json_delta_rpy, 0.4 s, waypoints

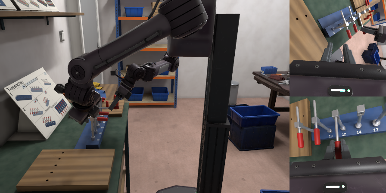R 397 96 140, 53 28 -80, 17 -96 -22, 14. L 396 366 218, 22 -69 -69, -40 -71 58, 27. Base. Camera 71 1086 568, 15 -93 -34, -99 -16 -1

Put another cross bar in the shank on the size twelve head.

{"right": {"position": {"x": 39.5, "y": 6.9, "z": -0.2}, "rotation": {"roll": -0.3, "pitch": 0.3, "yaw": -0.3}, "grip": 0.00}, "left": {"position": {"x": 0.2, "y": 0.2, "z": -0.1}}, "base": {"forward": -0.2, "left": -0.4, "turn_left": 0.0}}
